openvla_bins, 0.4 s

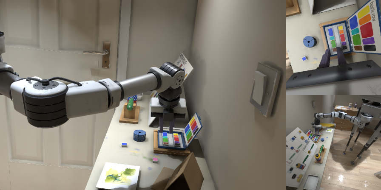R 81 117 921, -1 78 62, 100 4 -4, 22. Base. Camera 464, 9 -95 -31

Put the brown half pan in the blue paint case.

84 100 121 117 135 114 139 128 128 128
